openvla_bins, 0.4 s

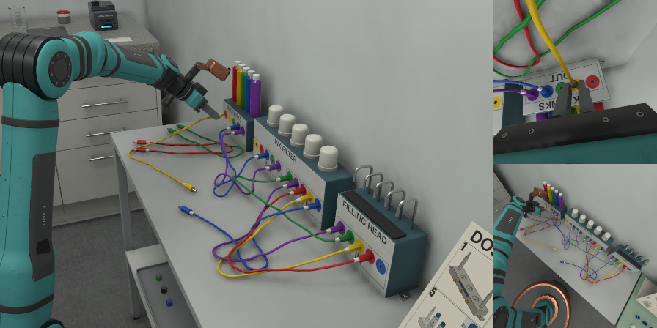R -103 -158 1651, 64 49 59, -39 -44 81, 13. Camera 710, 2 -89 -46

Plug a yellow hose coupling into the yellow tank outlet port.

139 132 135 142 126 134 1
